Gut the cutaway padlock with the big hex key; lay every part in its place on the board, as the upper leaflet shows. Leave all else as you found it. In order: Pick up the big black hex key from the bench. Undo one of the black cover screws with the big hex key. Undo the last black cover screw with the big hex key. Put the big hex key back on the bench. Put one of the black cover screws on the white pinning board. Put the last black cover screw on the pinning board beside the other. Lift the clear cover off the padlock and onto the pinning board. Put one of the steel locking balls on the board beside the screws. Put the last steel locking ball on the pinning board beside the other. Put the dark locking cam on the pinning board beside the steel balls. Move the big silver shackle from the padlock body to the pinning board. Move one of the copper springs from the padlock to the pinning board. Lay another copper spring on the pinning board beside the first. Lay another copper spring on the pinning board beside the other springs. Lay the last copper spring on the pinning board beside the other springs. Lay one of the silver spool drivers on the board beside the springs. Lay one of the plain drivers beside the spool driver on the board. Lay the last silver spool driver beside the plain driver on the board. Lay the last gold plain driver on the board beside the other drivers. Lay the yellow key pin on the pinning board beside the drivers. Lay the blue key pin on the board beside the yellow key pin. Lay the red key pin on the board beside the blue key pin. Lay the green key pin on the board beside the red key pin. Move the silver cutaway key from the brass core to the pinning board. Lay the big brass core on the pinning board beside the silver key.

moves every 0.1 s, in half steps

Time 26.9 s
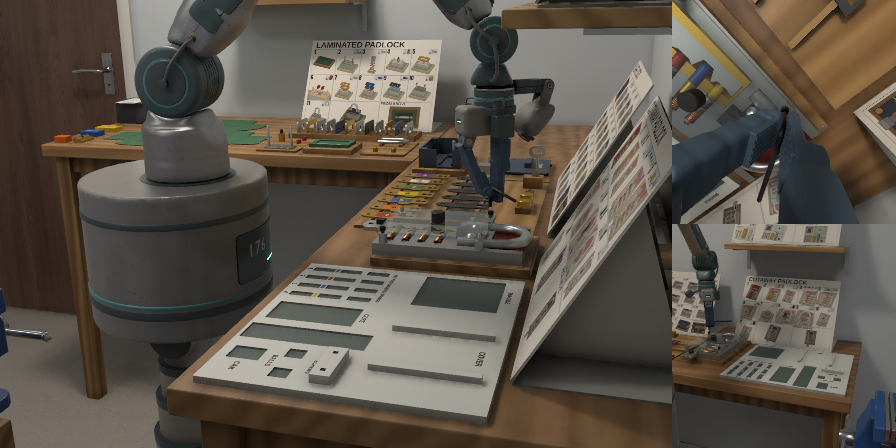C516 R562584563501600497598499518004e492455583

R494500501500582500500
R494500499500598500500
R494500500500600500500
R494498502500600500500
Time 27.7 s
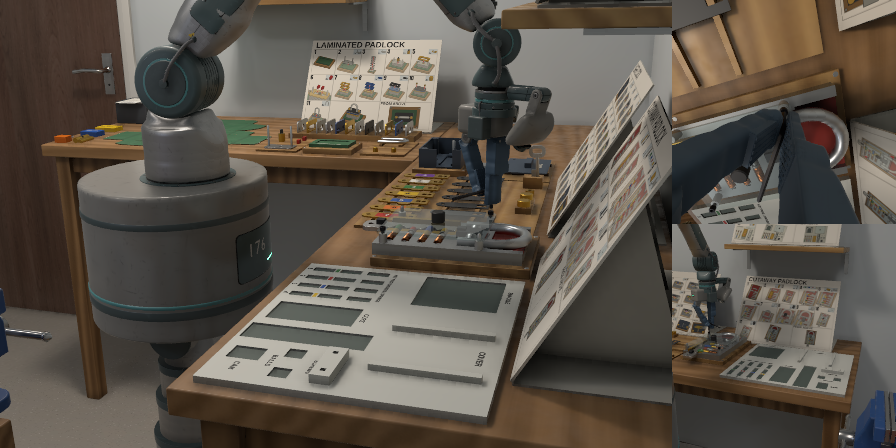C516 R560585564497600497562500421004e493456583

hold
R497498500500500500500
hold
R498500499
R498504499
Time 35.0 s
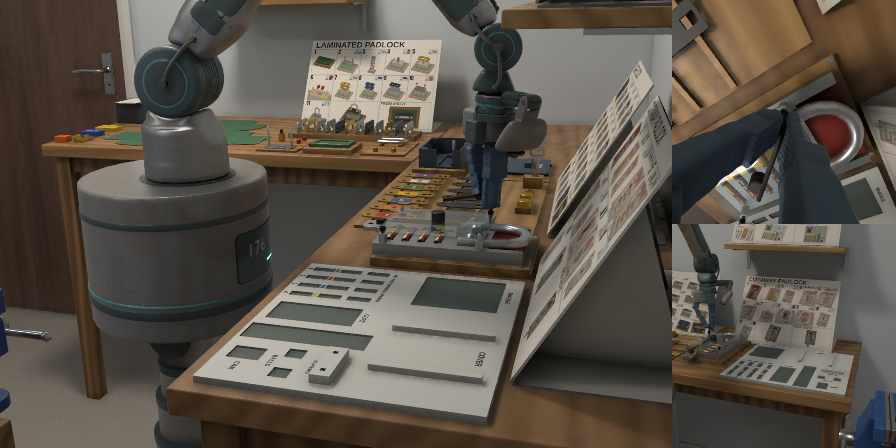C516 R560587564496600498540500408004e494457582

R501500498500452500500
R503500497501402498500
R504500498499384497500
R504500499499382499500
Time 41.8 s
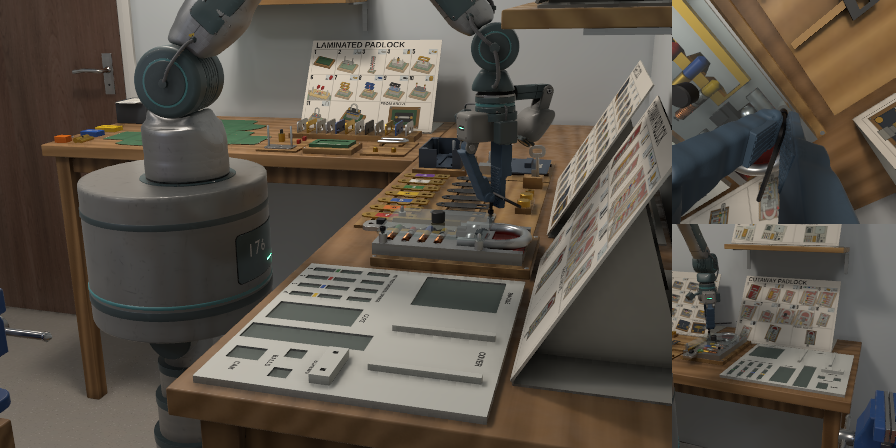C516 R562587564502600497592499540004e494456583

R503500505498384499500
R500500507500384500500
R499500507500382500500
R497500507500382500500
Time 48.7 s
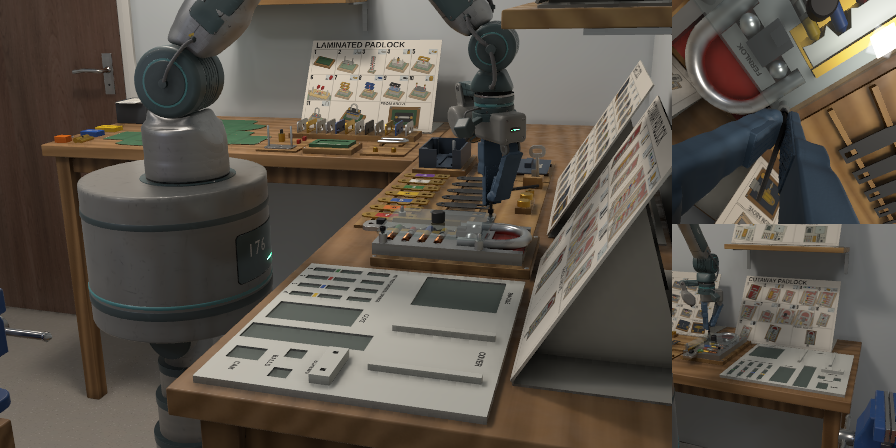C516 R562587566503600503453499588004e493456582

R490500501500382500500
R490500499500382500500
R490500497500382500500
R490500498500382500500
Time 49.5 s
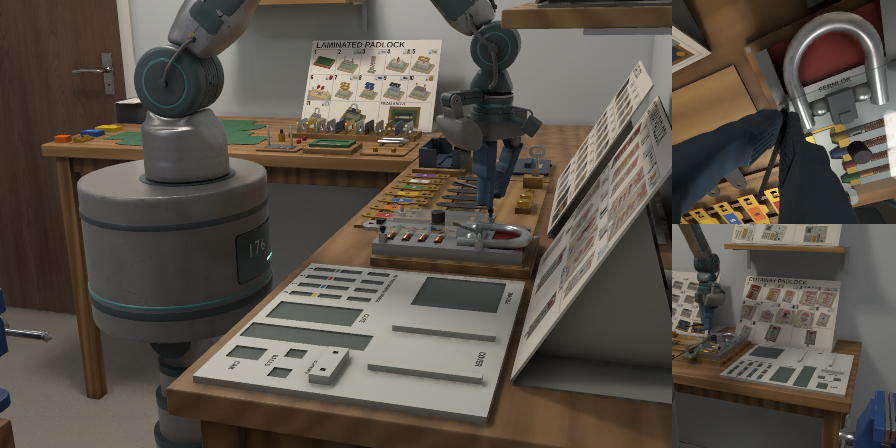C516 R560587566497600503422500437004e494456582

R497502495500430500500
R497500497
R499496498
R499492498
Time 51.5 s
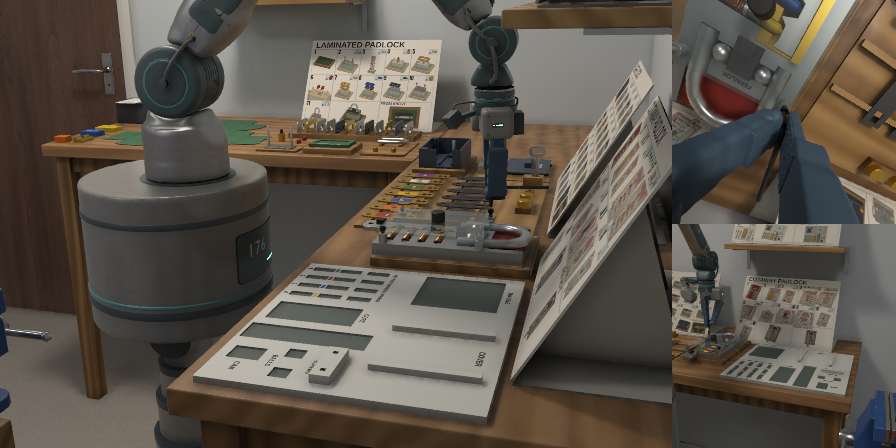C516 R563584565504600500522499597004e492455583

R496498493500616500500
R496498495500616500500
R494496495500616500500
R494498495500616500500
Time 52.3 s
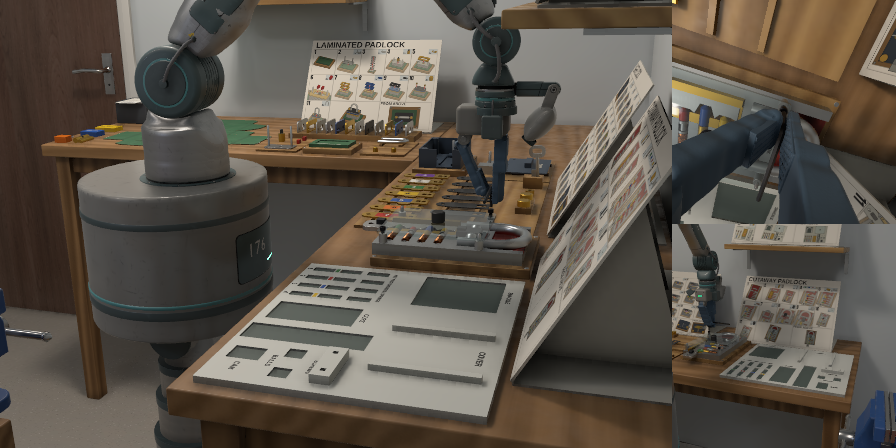C516 R561585563499600497591500459004e493455583

R492498501498616501500
R494498505501608502500
R495500503502566501500
R496504500500524500500
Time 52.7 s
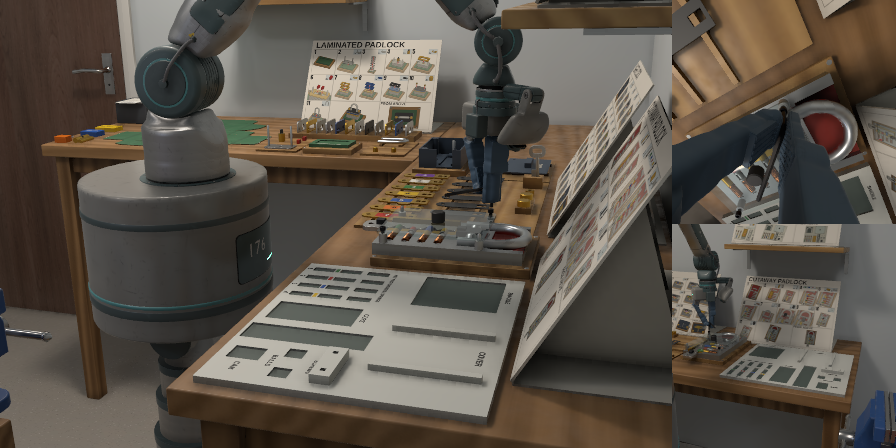C516 R560585563496600498542500409004e493456583

R497510501
R497512501
hold
R498502499
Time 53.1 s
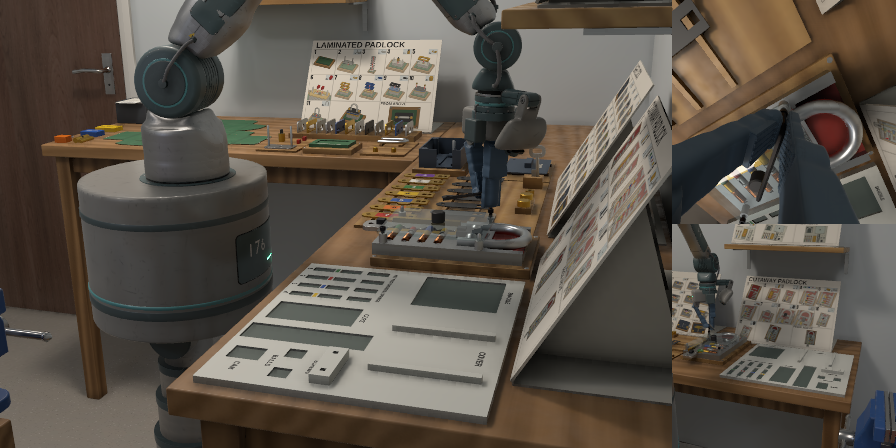C516 R560587564496600498540500408004e494457582

hold
hold
R501502498500450500500
R503502497500402500500
R504502498500384500500
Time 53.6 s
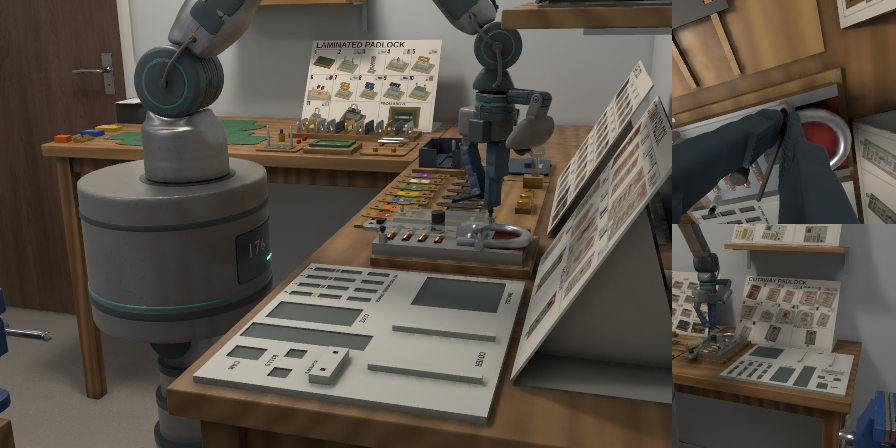C516 R560587563497600498569500428004e494457583

R504502499499382499500
R504502499499382498500
R505502502500382500500
R505502503500382500500
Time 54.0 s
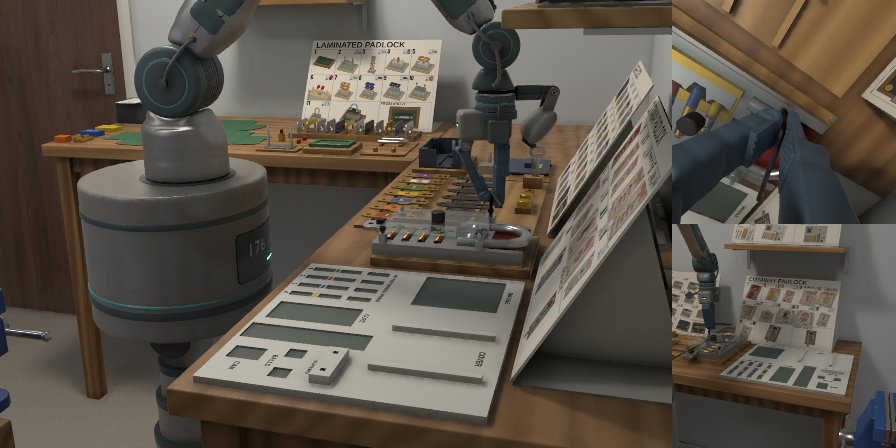C516 R562586563500600496600500508004e494456583

R502502504500382500500
R501502504500382500500
R499502506500382500500
R499502507500384500500
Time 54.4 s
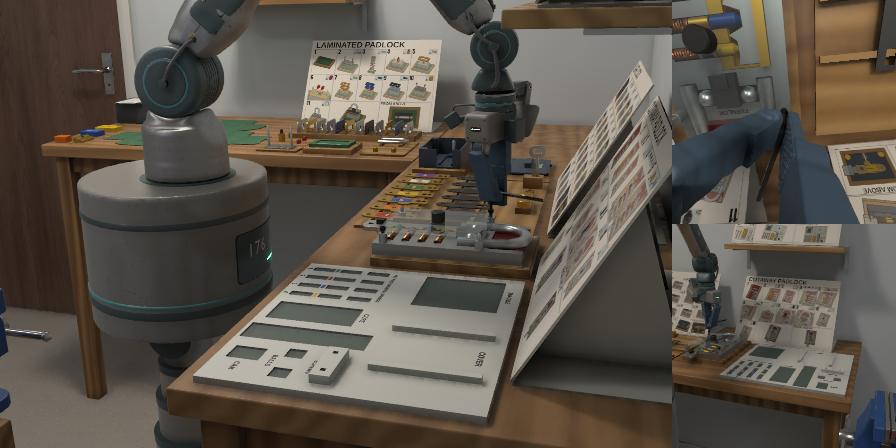C516 R563586564503600498558499582004e493456583

R497502507500382500500
R494502507500382500500
R493502505500382500500
R492502504500382500500
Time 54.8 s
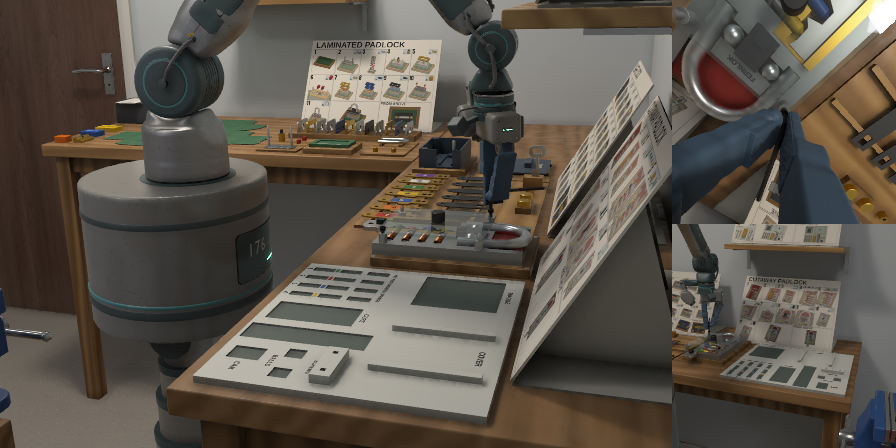C516 R563586566503600502474499596004e493456583

R491502504500382500500
R490502501500382500500
R490502499500382500500
R490502497500384500500
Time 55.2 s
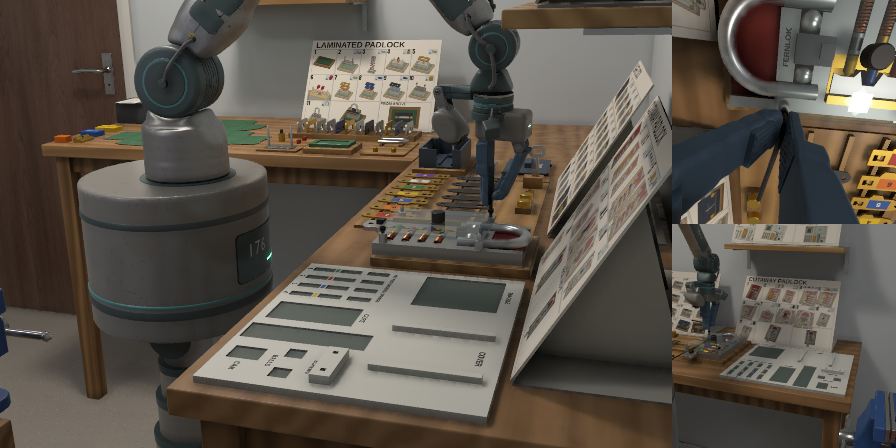C516 R561586567501600505409499541004e493456582

R489502496497384499500
R491502496498382498500
R492502494500382500500
R494502492500382500500
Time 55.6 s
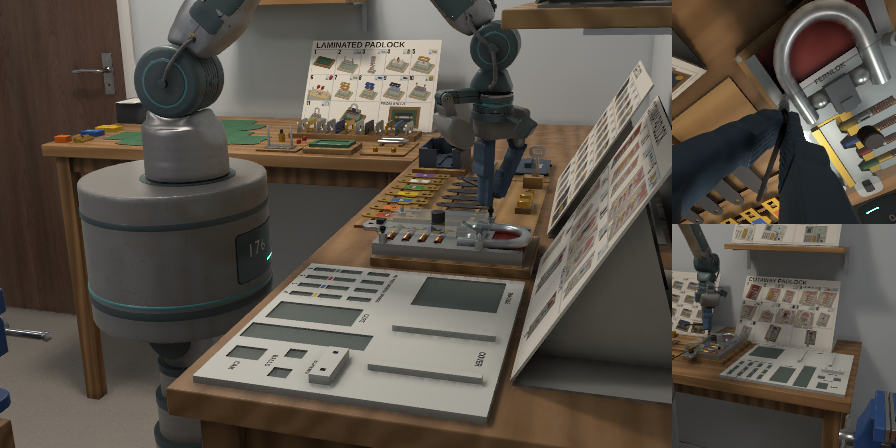C516 R560586566497600504410499456004e494456582

R495502493500390500500
R497502495498430499500
R497500497
R499498498
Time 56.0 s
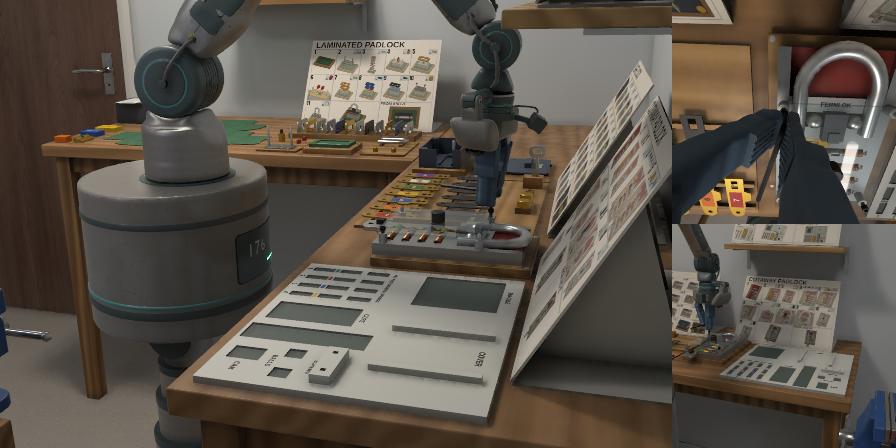C516 R559586565496600502444500417004e494457582

R499492498
R497488499
R497486499
hold
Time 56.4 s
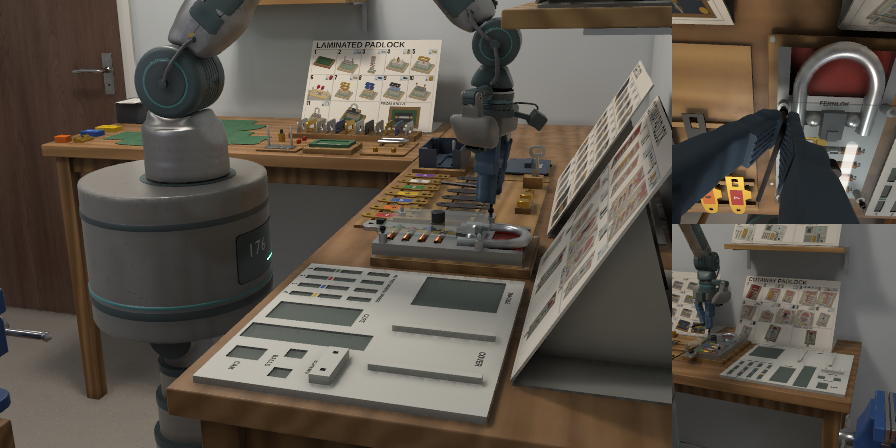C516 R559585565496600502444500417004e493456582

hold
hold
R487488506500544500500
R476480511500588500500
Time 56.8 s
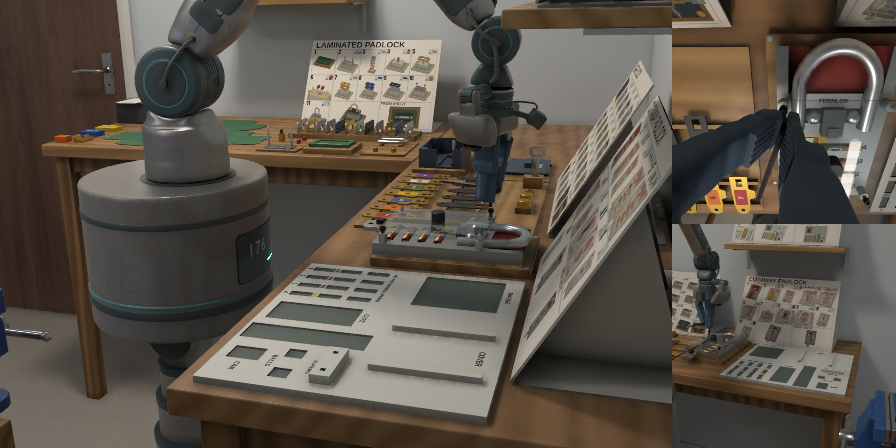C516 R559584566496600502434499425004e492455583

R468478509500604500500
R466482504502604501500
R470488498502604501500
R471492492502604501500
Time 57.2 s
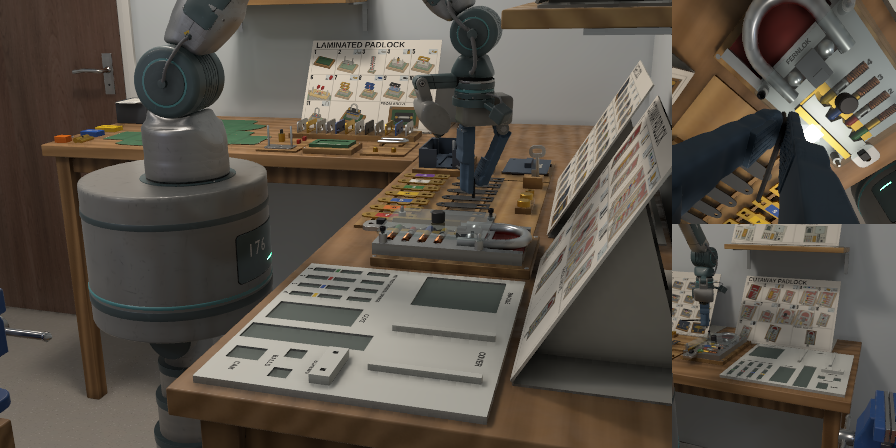C516 R552581567499600504400500494004e485450583

R471496488500604500500
R468496484500604500500
R467498484501604502500
R467498482501606502500
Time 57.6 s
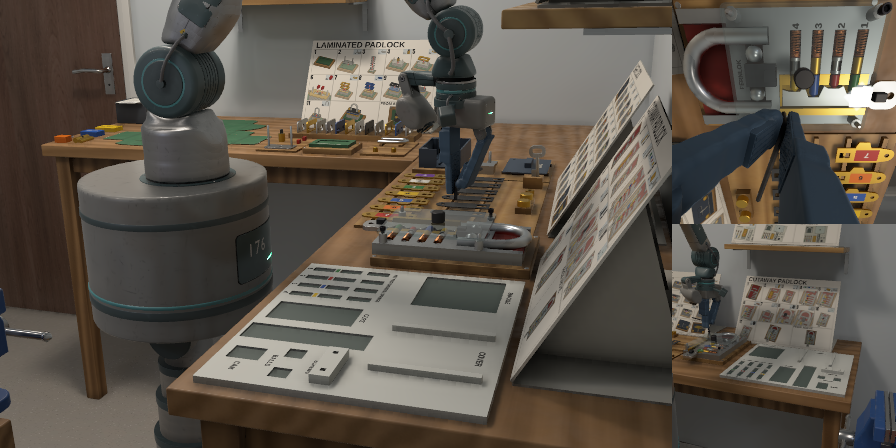C516 R546580563502600504426499567004e480447582

R467498481500606500500
R466498482500604500500
R466498484499604502500
R467498484500604502500
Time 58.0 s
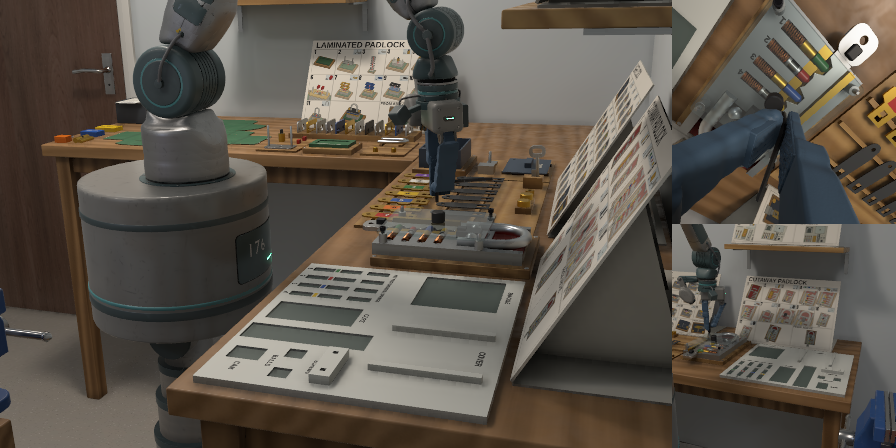C516 R539580559504600501497499600004e476445582

R467498483500604500500
R465498483500606500500
R464498483498606501500
R466498483498604501500
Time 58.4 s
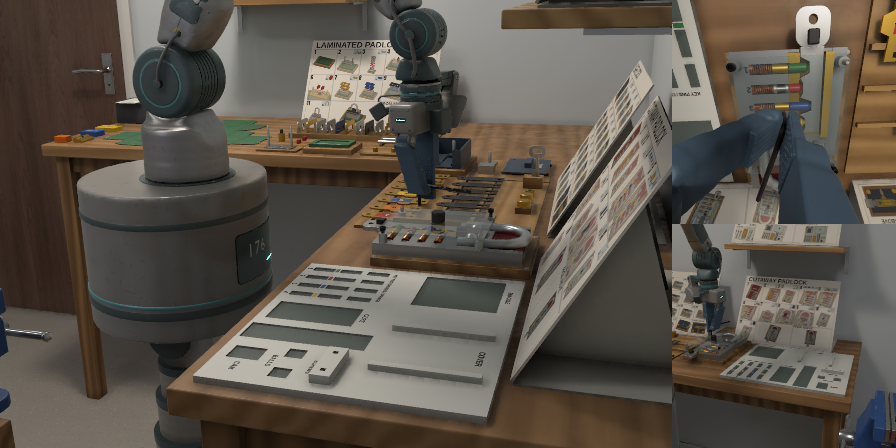C516 R531580555503600498569500572004e472443581

R467496482500604500500
R466498483500606500500
R465500485500606500500
R468502485500602500500
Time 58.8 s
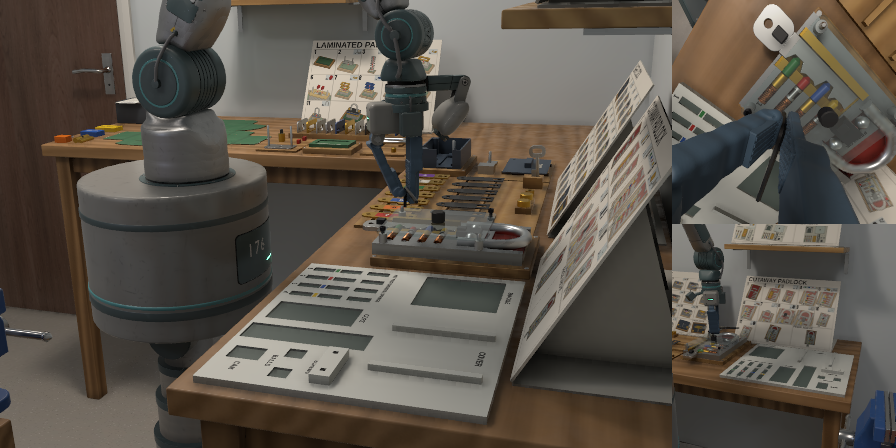C516 R524580552501600497600499500004e469442580

R466506484500596502500
R462510480500590502500
R460518479500586500500
R463522480498578501500
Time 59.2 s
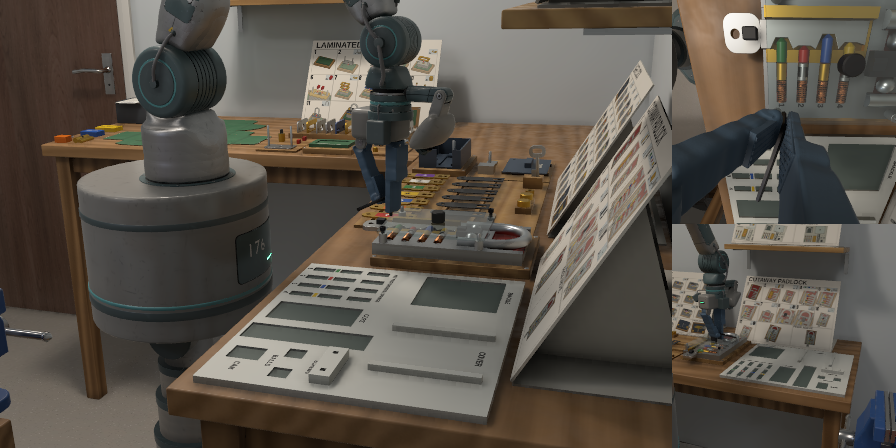C516 R517583547498600498577500436004e468442577

R477514488498546501500
R491502498499516501500
hold
hold
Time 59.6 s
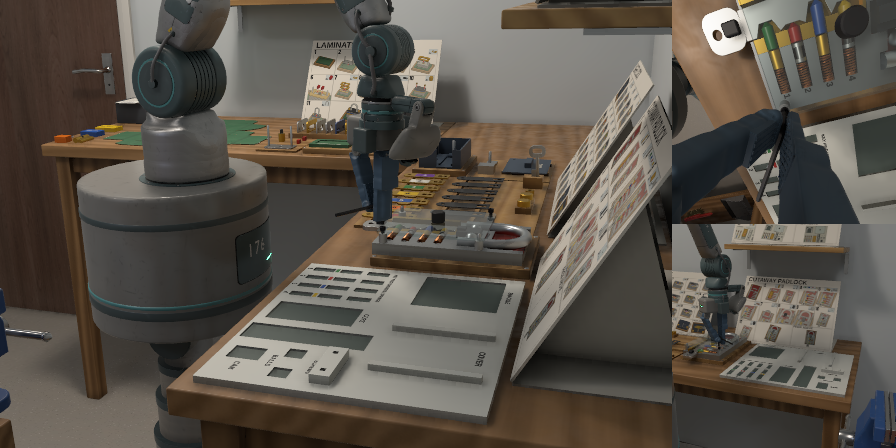C516 R514585546496600498561500421004e469443576

R500500500
R500502500
R500506500500500497500
R499508502
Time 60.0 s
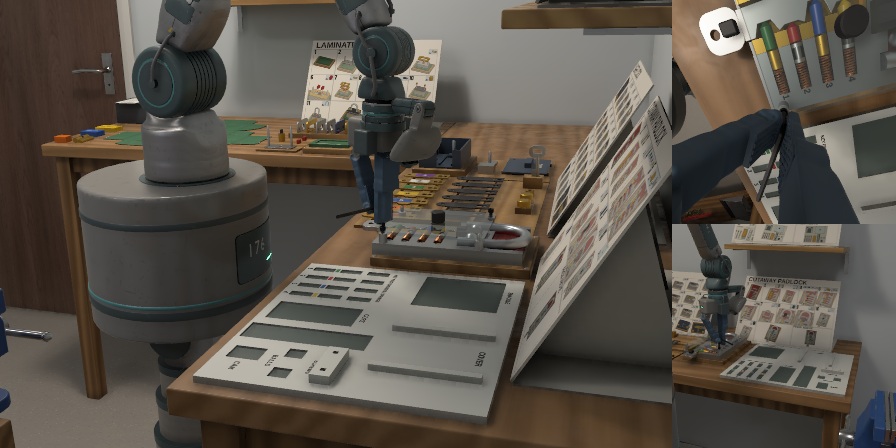C516 R514586545497600498561500421004e469443575

R499506502
hold
hold
R502500501500456500500
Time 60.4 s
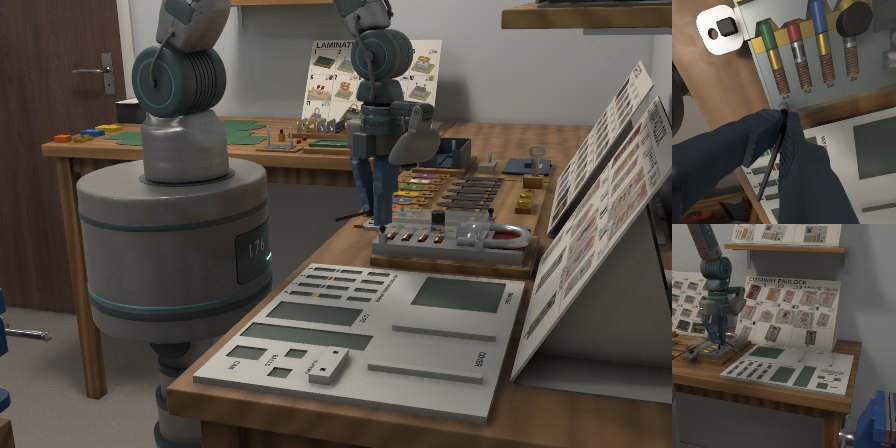C516 R514587545497600498561500421004e470443575

R504500498500412500500
R504500499500396500500
R506500501499394498500
R505500502499394498500
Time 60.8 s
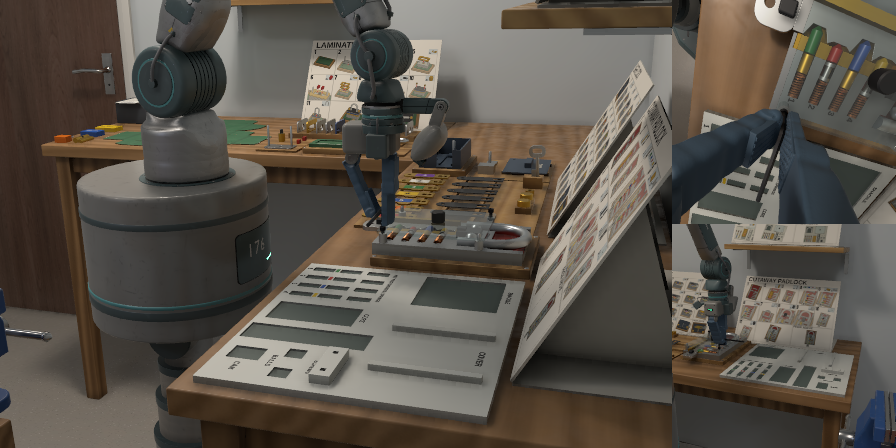C516 R515587545500600497598500481004e470443575

R505500503500396500500
R502500504500396500500
R503500507498394500500
R501500507498394499500
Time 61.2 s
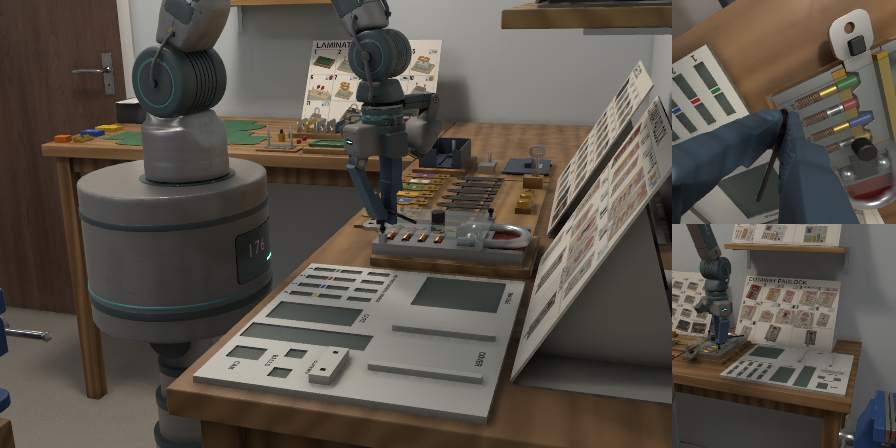C516 R516587546503600497583499556004e469443575

R500500507500394500500
R498500507500396500500
R497500507500396500500
R496500506500394500500
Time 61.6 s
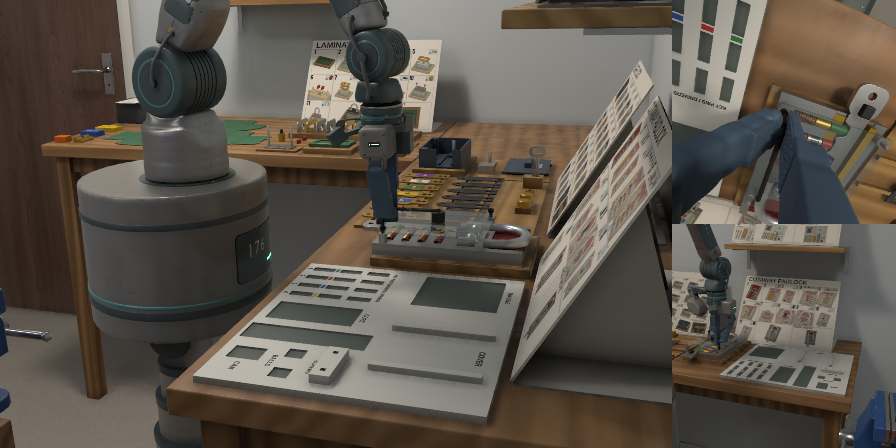C516 R517587547504600500519499598004e469443575

R495500505500394500500
R494500506498394500500
R493500505498394500500
R492500503500394500500
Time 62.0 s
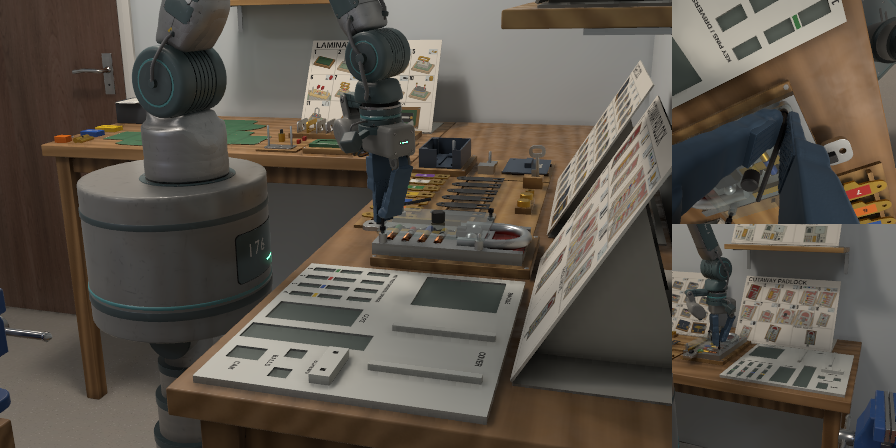C516 R516587548503600503443499582004e469443575

R492500501500396500500
R492500500497396500500
R490500499497394499500
R490500497500394500500
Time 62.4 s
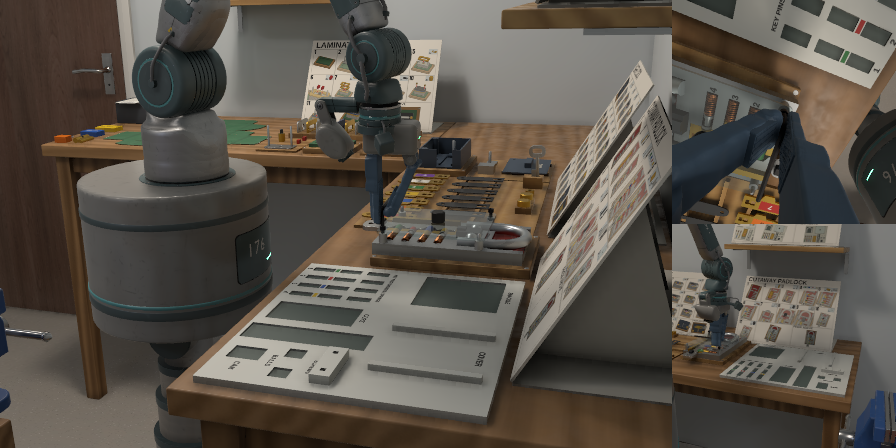C516 R514587549500600504401500517004e469443574

R491500495500394500500
R492500496498394500500
R495500495498402500500
R497500497498438499500
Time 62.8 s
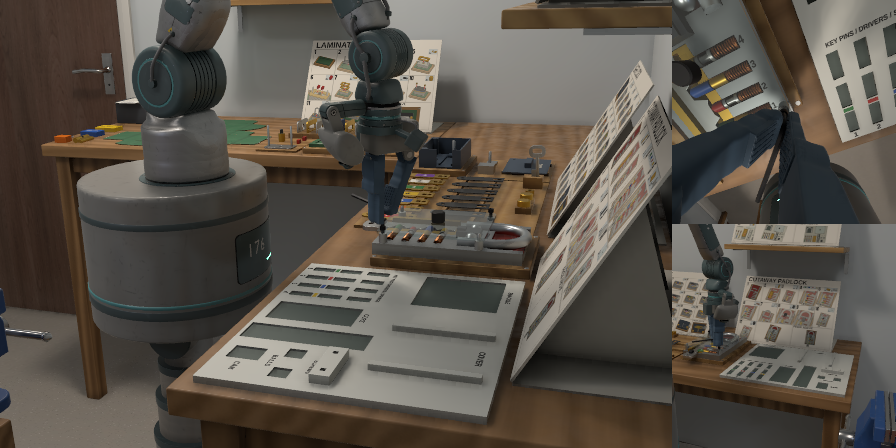C516 R513587548497600504418500443004e469443574

hold
R498496499
R498490499
R498486499
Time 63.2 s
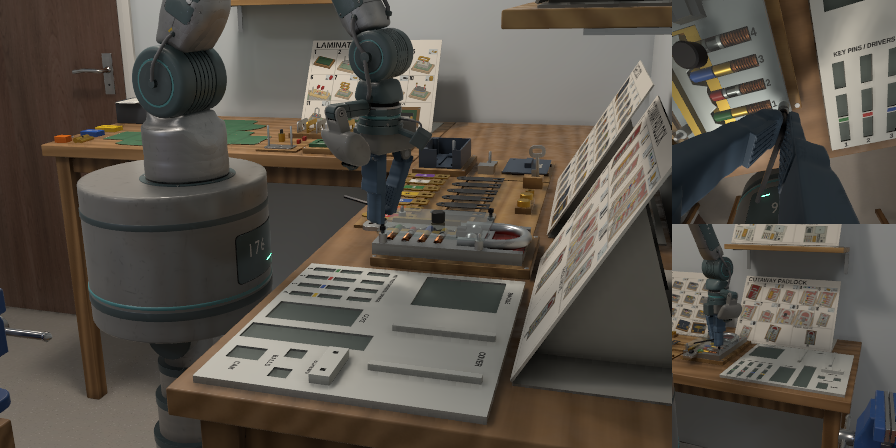C516 R513587548497600503423500436004e469443574

R500486500500508500500
R500492503500548500500
R502496507500592500500
R503496507500612500500
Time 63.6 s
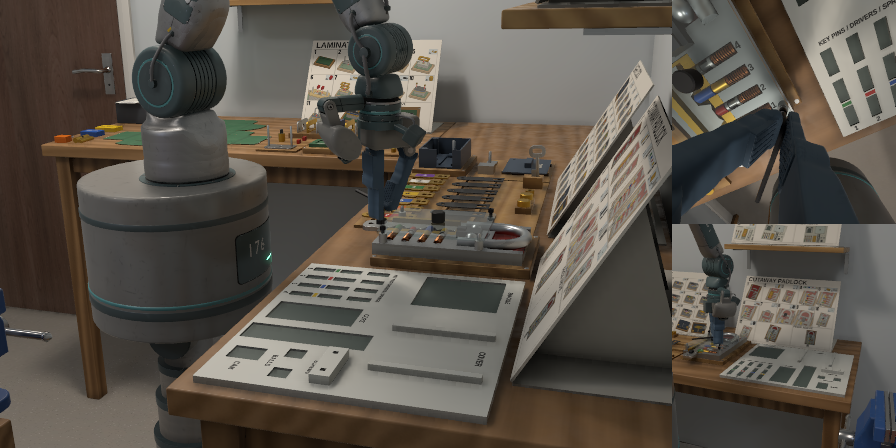C516 R514585548498600504405500467004e468442575

R504496506500614500500
R506498503502614500500
R506498501502616500500
R504498501500616500500
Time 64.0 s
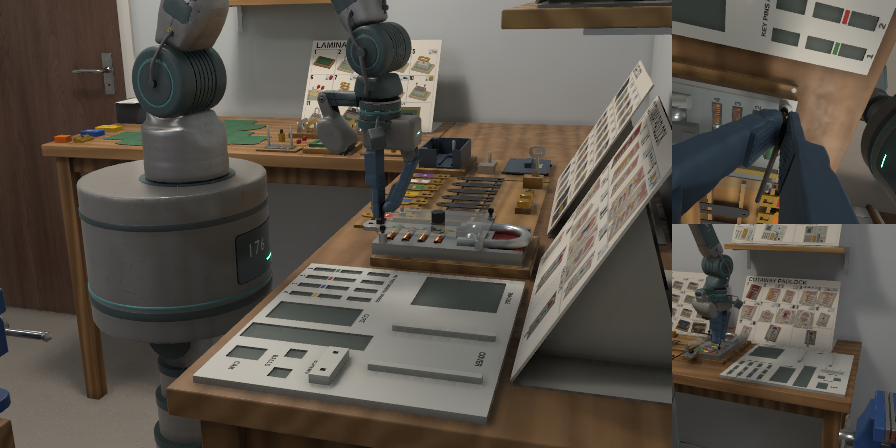C516 R515585548502600504414499552004e467442575

R504498500500616500500
R503498497500616500500
R503498495502614501500
R502498494500614500500
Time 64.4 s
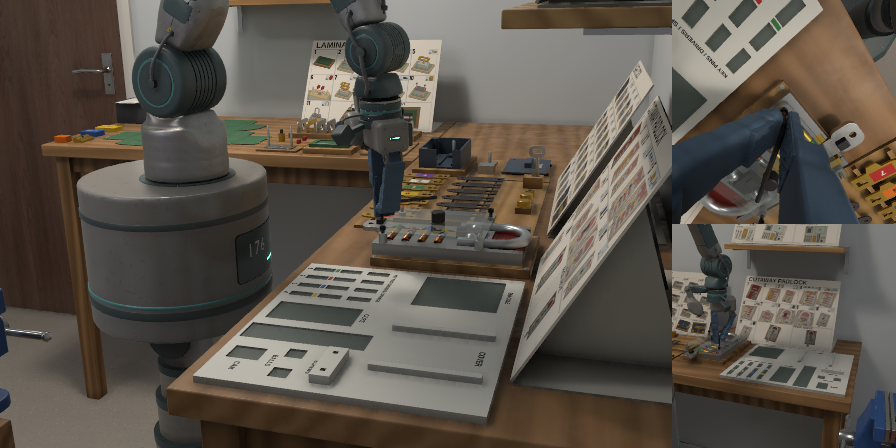C516 R516585548503600502485499599004e467442576

R501498494500616500500
R498498496500616500500
R496496495500616500500
R495498496500616500500
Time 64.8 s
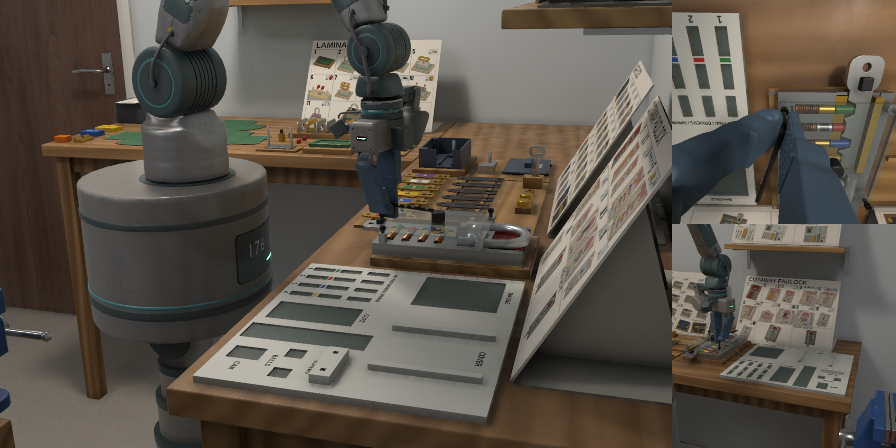C516 R516585546503600498566499575004e467442576

R496498495500616500500
R494498495500616500500
R492498499500616500500
R492498500500616500500
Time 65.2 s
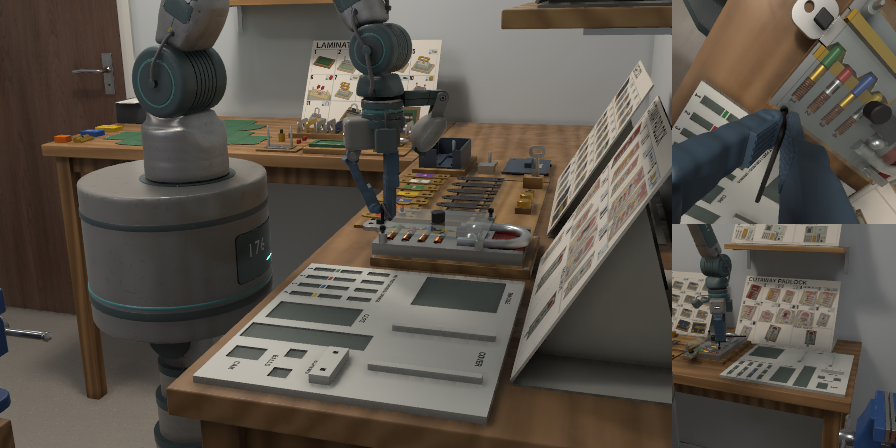C516 R515585545500600497600499496004e468442576

R492498500498616500500
R490496502498616500500
R491496505500616500500
R494498505500616500500
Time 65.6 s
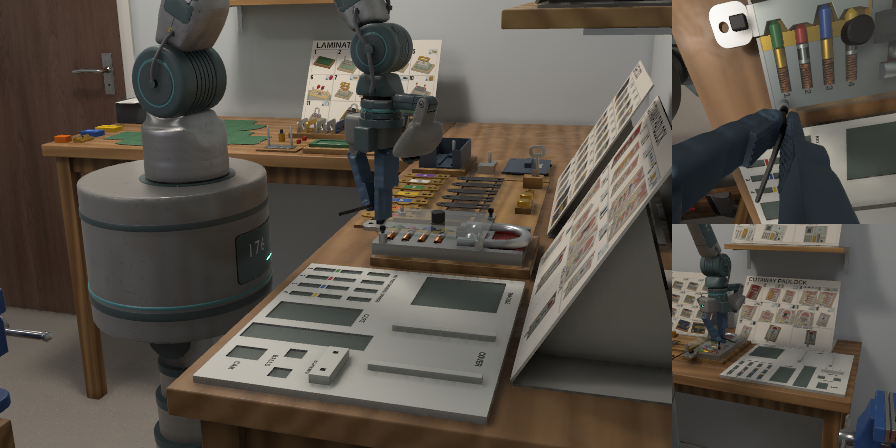C516 R514585545497600497561499421004e468442576

R494500505502608501500
R496502505502568501500
R498504501500524500500
R500508502
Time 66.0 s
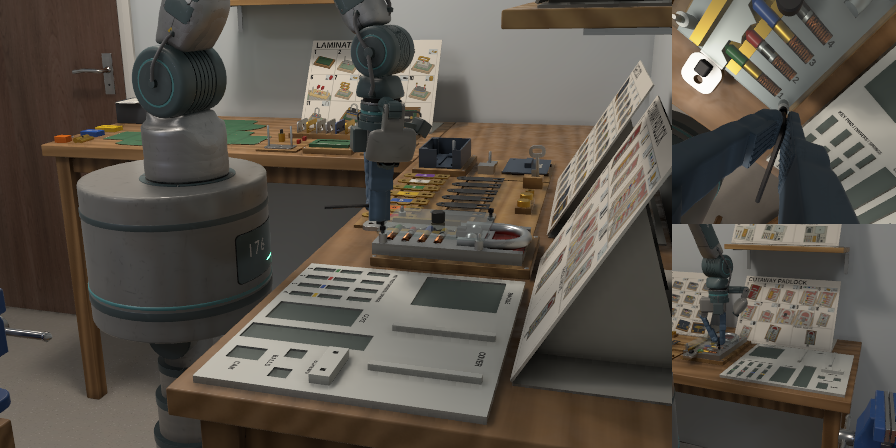C516 R513586546496600500513500401004e469443575

R500510502
hold
R498502500
hold
hold
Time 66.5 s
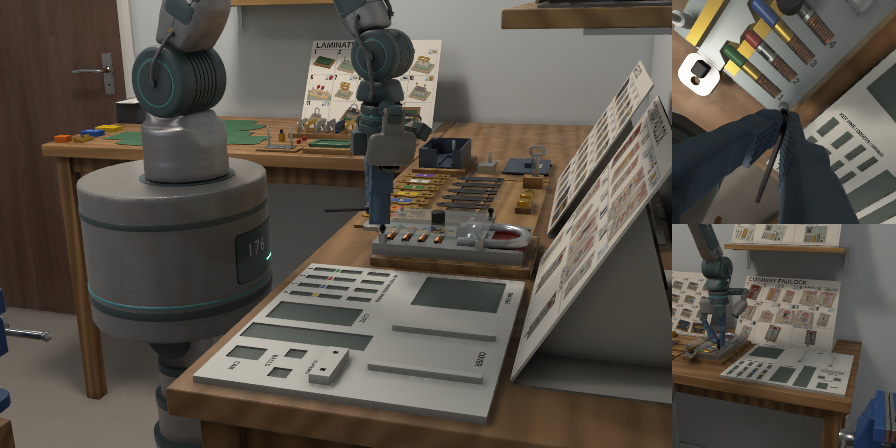C516 R513587546496600500513500401004e470443574

R500500498500452500500
R503500496498402500500
R503500497498384499500
R504500497500384500500
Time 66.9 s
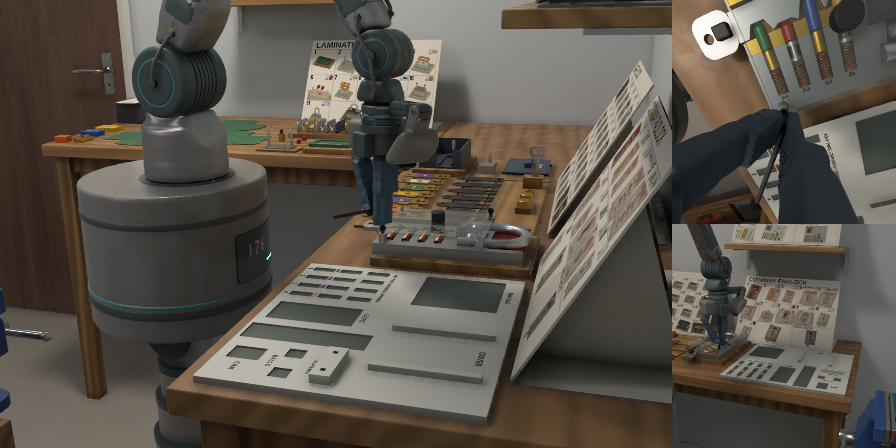C516 R514587545497600497565500424004e470443575

R506500500500382500500
R506500501500382500500
R505500502499382498500
R505500503500384498500
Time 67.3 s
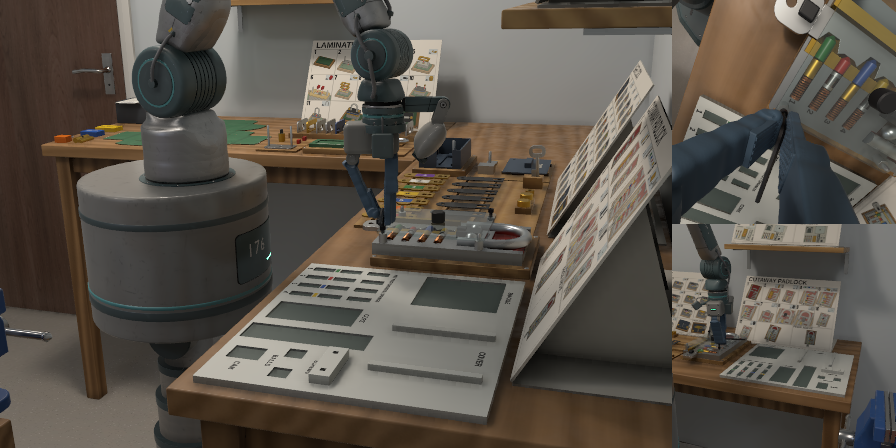C516 R516587545500600497600500501004e469443575

R504500504500384500500
R503500505500382500500
R501500507500382500500
R499500507498382499500
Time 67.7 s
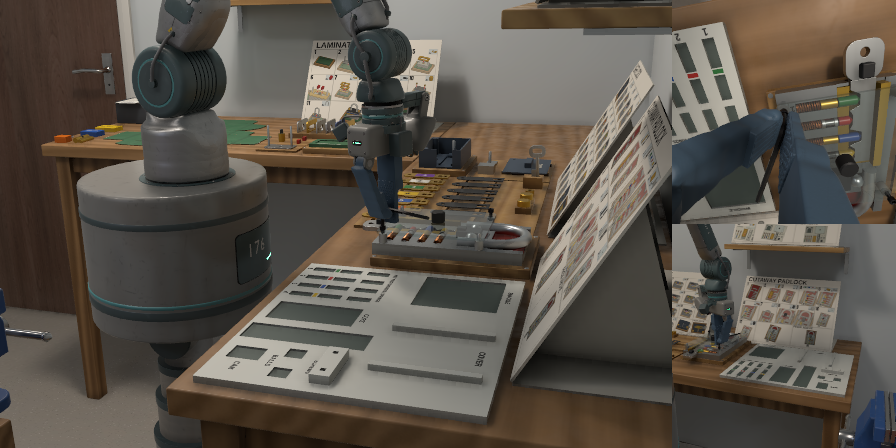C516 R517587546503600499563499578004e469443575

R498500507499382498500
R496500506500382500500
R496500507500382500500
R494500506500384500500
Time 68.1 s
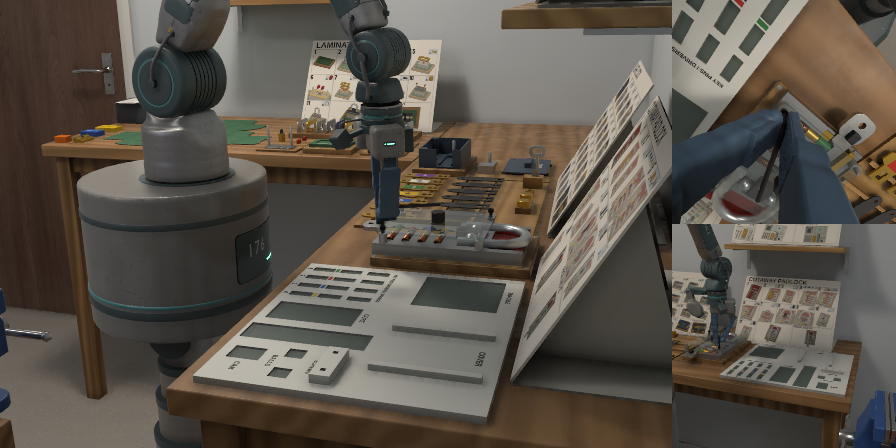C516 R516587548503600502480499598004e469443575

R493500505498384500500
R492500503498382499500
R492500501498382499500
R490500501500382500500
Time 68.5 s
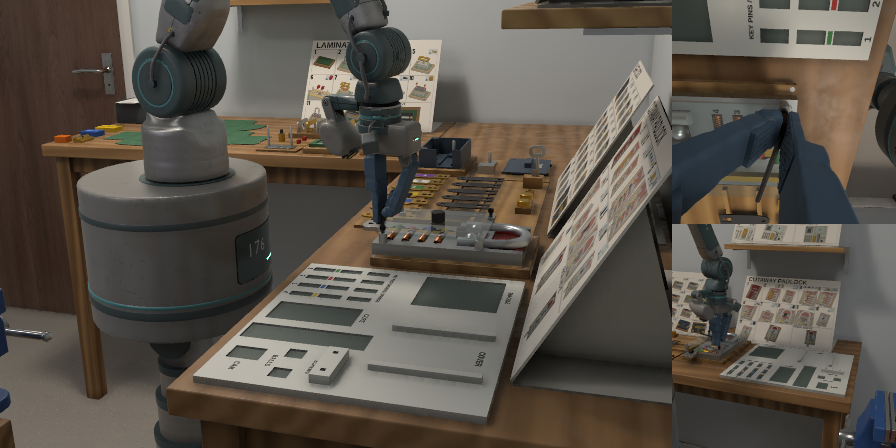C516 R515587549501600504412499547004e469443574

R490500498500382500500
R491500496498382501500
R492500494498384498500
R493500495498392500500
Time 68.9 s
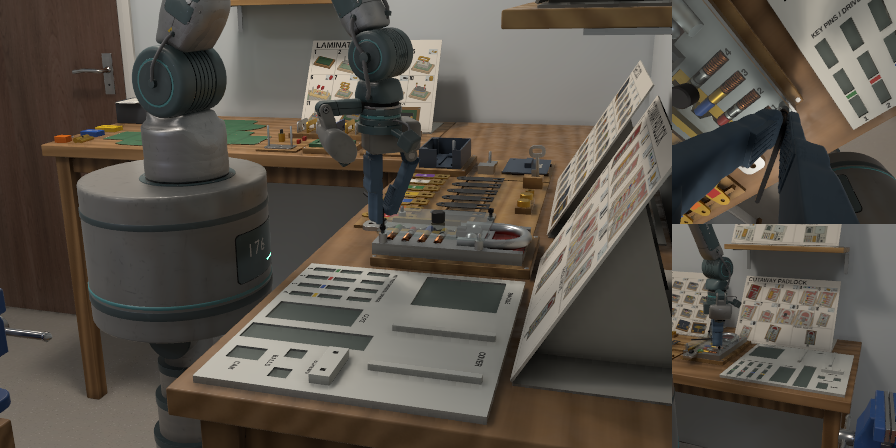C516 R514587548498600504408500462004e469443574

R495500496500432500500
R498500499500474500500
R498496499
R498492499
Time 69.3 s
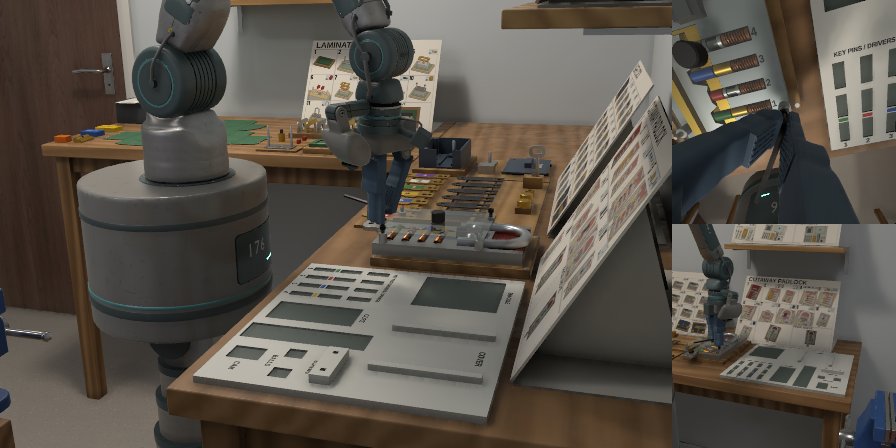C516 R513587548497600503424500435004e469443574

R498488499
R500486500498508499500
R500490503500548500500
R502494507500592500500
